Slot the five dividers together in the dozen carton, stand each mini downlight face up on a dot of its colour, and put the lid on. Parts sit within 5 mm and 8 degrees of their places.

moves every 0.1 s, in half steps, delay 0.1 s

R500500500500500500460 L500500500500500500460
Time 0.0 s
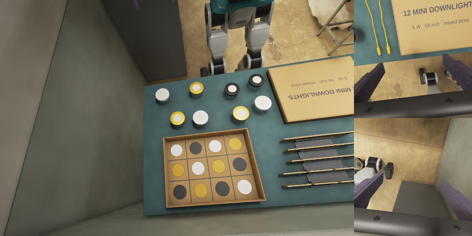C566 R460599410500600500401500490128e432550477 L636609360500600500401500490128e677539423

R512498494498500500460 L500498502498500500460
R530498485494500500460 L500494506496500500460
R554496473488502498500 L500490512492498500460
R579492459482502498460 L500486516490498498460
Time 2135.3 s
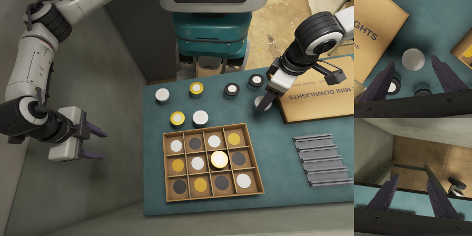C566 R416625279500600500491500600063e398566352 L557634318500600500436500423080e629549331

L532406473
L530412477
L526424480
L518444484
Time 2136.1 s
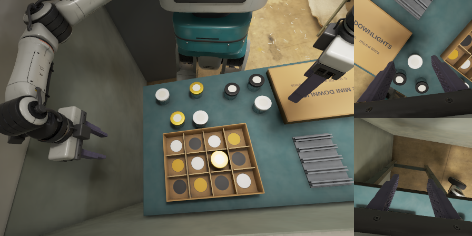C566 R416625279500600500491500600063e398566352 L566606310500600500436500423080e635547340

hold
L494516504
L486534510
L476554518e492500488
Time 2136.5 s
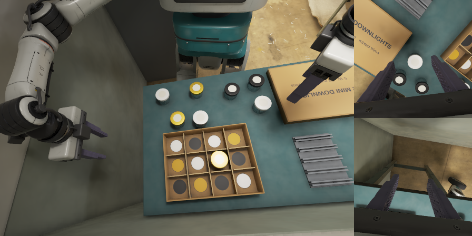C566 R416625279500600500491500600063e398566352 L566608311500600500436500423080e635547340

L470570525e488500482
L466584529e482504472
L467592531
L470586525
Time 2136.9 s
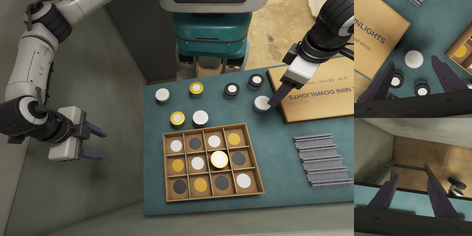C566 R416625279500600500491500600063e398566352 L559624316501600500436501423080e632547335

L478574516
L488556510
L494538506
L498520502
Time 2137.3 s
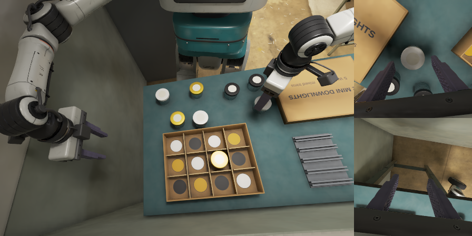C566 R416625279500600500491500600063e398566351 L555639320501600500436501423080e627551328

hold
hold
hold
L504484496
L510466490e512486518
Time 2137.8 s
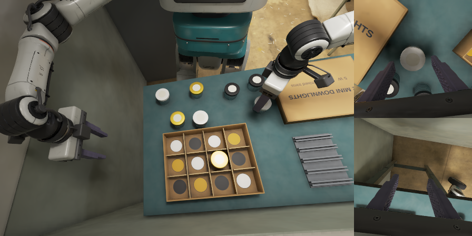C566 R416625279500600500491500600063e398566352 L555641320500600500436500423080e626552327

L518446486e521484530
L524430482e527486536
L530414475e525488538
L532406473e523488536
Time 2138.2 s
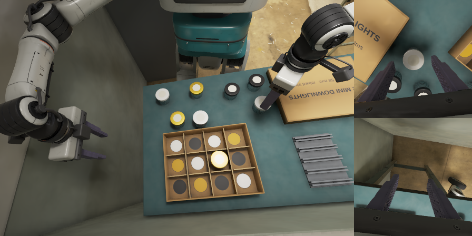C566 R416625279500600500491500600063e398566352 L558630317500600500436500423080e631549333

L530412475e514488528
L526426480
L518446484
L512464488
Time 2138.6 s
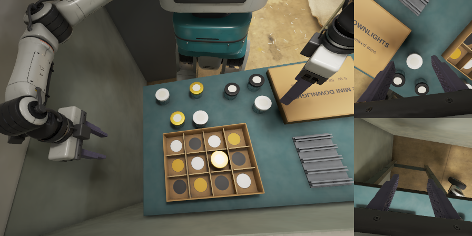C566 R416625279500600500491500600063e398566352 L565611312500600500436500423080e635547340

L506482494
L502494498
hold
hold
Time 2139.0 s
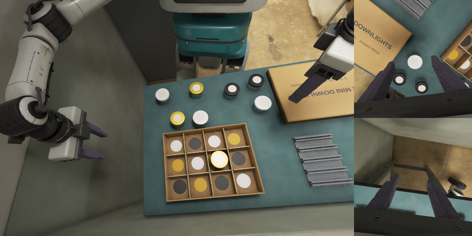C566 R416625279500600500491500600063e398566351 L566606310500600500436500423080e635546340

L494516506
L486534512
L478552518
L470570525
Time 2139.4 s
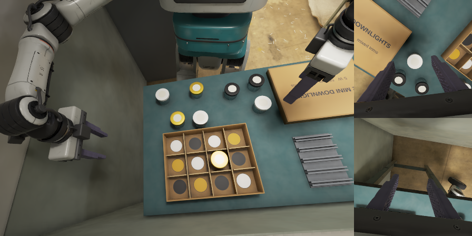C566 R416625279500600500491500600063e398566351 L564611312500600500436500423080e634547339

L466586529e482504472
L466592529e473504464
L472584524e475510464
L478574518e479514468
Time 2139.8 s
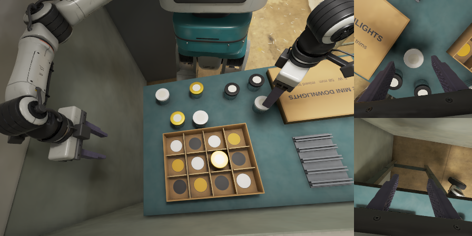C566 R416625279500600500491500600063e398566351 L557629318501600500436501423080e630548333

L486556510e486514478
L494538504
L498520500
hold
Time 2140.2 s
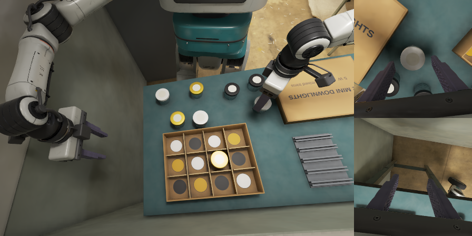C566 R416625279500600500491500600063e398566351 L555640320501600500436500423080e626550327

L500500500
hold
L502496500
L506484496
L510468492
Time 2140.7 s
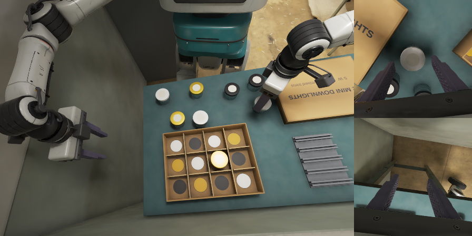C566 R416625279500600500491500600063e398566352 L555640320500600500436500423080e626551327

L518448486
L524430480
L528414476
L532406473e521482536
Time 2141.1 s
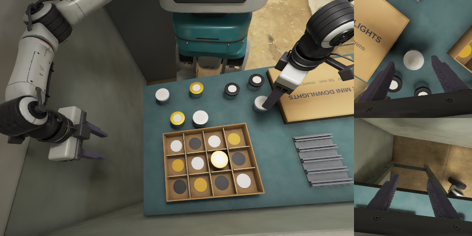C566 R416625279500600500491500600063e398566351 L559627316500600500436500423080e631549333

L530412475
L526426480
L520446484
L512464488
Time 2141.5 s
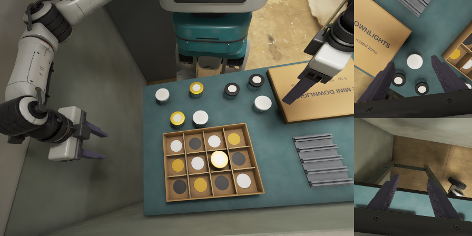C566 R416625279500600500491500600063e398566352 L565609311500600500436500423080e635547340

L506482494
L502494498
hold
hold
L492516506
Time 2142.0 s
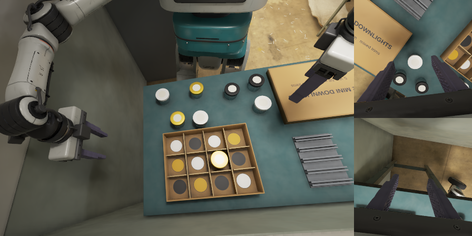C566 R416625279500600500491500600063e398566352 L567606310500600500436500423080e635546340

L486534512
L478554518
L470570525e488502480
L466584529e482502472
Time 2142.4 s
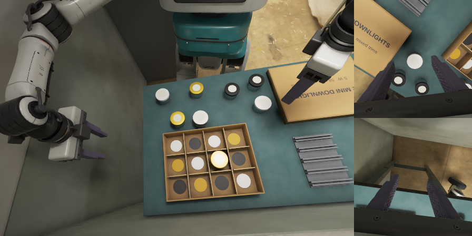C566 R416625279500600500491500600063e398566352 L564613312500600500436500423080e634547338

L464592529e475506464
L470586525e477512464
L480574518e481514470
L488556510
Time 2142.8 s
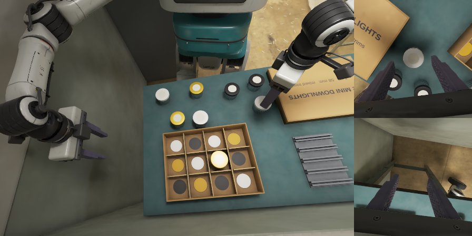C566 R416625279500600500491500600063e398566352 L557632318501600500436501423080e629548331

L494538504
L498520502
hold
L500500500
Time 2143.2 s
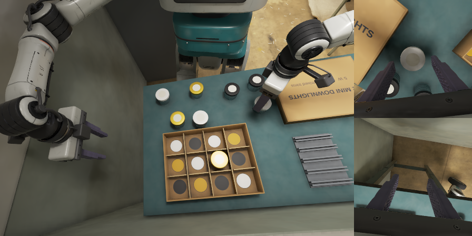C566 R416625279500600500491500600063e398566351 L555641320500600500436500423080e626550327

hold
hold
hold
L504484496
L510466492
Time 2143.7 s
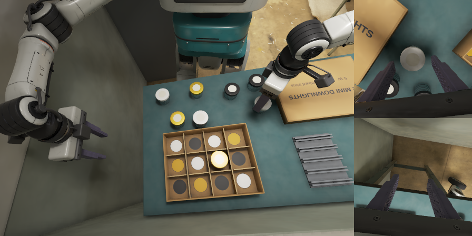C566 R416625279500600500491500600063e398566352 L555640320500600500436500423080e626551327

L518448486
L524430480
L530414475
L532406473e523482538
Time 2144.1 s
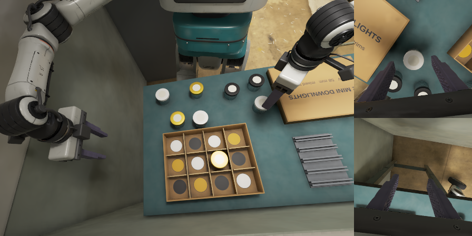C566 R416625279500600500491500600063e398566352 L559627316500600500436500423080e631549333

L530412475
L526424480
L520446484
L512464490
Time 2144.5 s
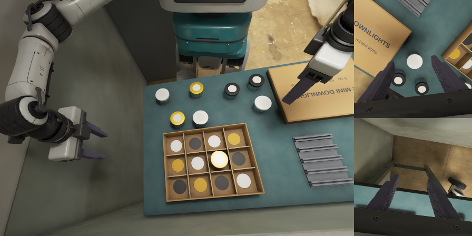C566 R416625279500600500491500600063e398566352 L565609311500600500436500423080e635547340

L506482496
L502494498
hold
hold
L494516504
